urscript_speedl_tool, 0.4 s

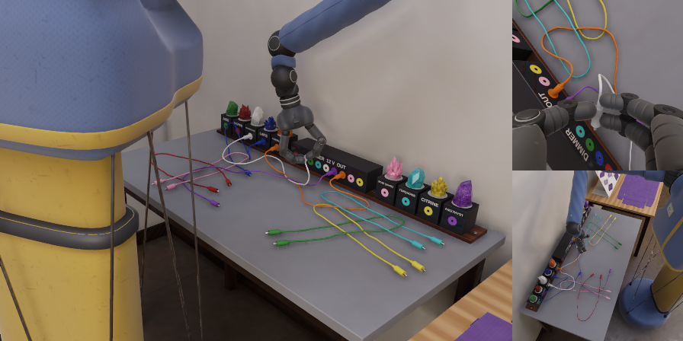R 168 629 1498, 30 95 -8, -95 30 2, 3, tips 0 -13 159, 15 11 160, -15 14 161. Base. Camera 723, 1 41 91, 100 -2 0

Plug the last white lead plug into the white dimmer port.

speedl(in_tool([-0.054, -0.025, 0.061, 0.01, 0.48, 1.27]), a=5)
rq_move(255)
set_thumb([0.000, 0.003, -0.005])
set_index([0.000, -0.003, -0.003])
set_middle([0.000, -0.003, -0.002])
set_base([0.000, 0.000, 0.000])
